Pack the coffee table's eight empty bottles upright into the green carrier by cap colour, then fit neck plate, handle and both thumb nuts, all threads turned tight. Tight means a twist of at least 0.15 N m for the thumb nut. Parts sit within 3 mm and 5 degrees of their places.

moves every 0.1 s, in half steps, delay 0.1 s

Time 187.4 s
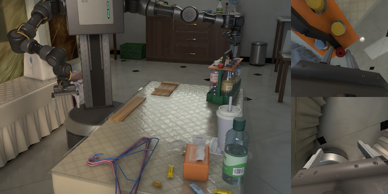C520 R390640592500600500404500471110e335550604 L640591692500600500485500599039e568524698

hold
hold
hold
hold
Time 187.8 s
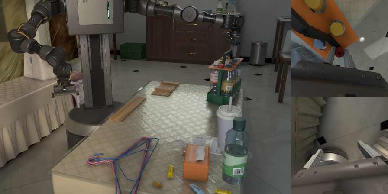C520 R390640592500600500404500471110e335550604 L640591692500600500485500599027e568524698

L499500499500508500500
L499500499500542500500
L499500499500578500500e496518499
L499500499500598500500
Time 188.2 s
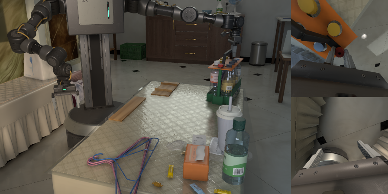C520 R390640592500600500404500471110e335550604 L640591692500600501514499599027e568526698

L499500499500600500500e495528503
L499500499500600500500
L499500499500600500500e494536510
L499500499500600500500
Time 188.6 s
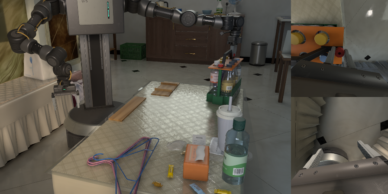C520 R390640592500600500404500471110e335550604 L640591692500600501571499570027e567530699

L499500499500602500500
L499500499500600500500
L499500499501598501500
L499498499501600501500
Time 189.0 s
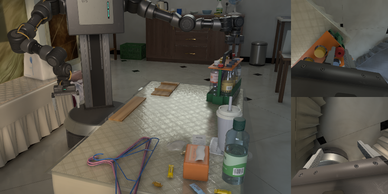C520 R390640592500600500404500471110e335550604 L640591692500600501600500495027e565539702

L499498499499600501500
L499500499499600501500
L499498499500600500500
L499498499501600501500
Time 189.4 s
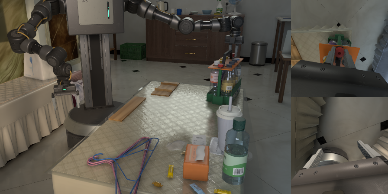C520 R390640592500600500404500471110e335550604 L640591692500600500576500435027e564543705

L499498499501592501500
L499498499500560500500
hold
hold
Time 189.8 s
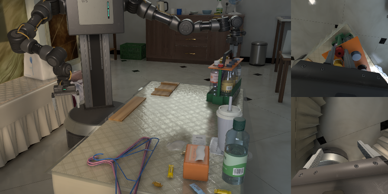C520 R390640592500600500404500471110e335550604 L640591692500600501532500405027e564545707

hold
L499498499500498500512
hold
hold
hold
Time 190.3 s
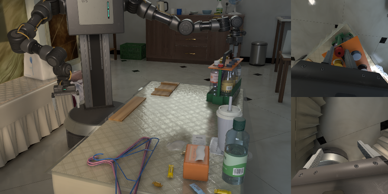C520 R390640592500600500404500471110e335550604 L640591692500600501532500405039e564545706

L501500499500492500500
L504500498500476500500
L503500500500450500500
L500500500500418500500
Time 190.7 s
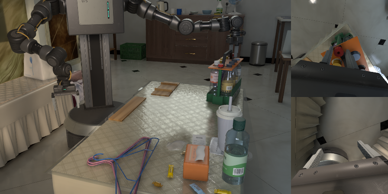C520 R390640592500600500404500471110e335550604 L640591691500600501539500408039e564544706

L500500500500398500500e502490491
L500500500500392500500
L500498500500392500500
L500498500500392500500
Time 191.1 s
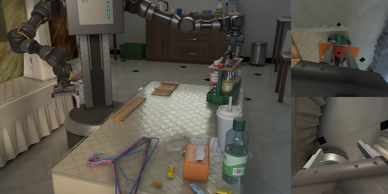C520 R390640592500600500404500471110e335550604 L640591692500600500589500454039e565541704

L500498500501390499500
L500500500501392499500
L500500500500392500500
L500500500500392500500e506466490
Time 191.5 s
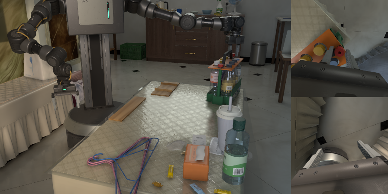C520 R390640592500600500404500471110e335550604 L640591692500600500595500532039e566534700

L500498500501392499500
L500498500501392499500
L500498500500392500500e503482497
L500500500500392500500e500496500
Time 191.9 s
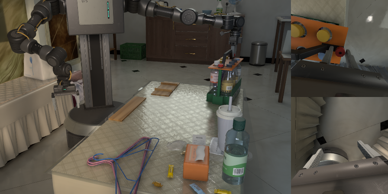C520 R390640592500600500404500471110e335550604 L640591692500600501543499591039e567527698

L500500500500414500500
L500500500500456500500
hold
hold
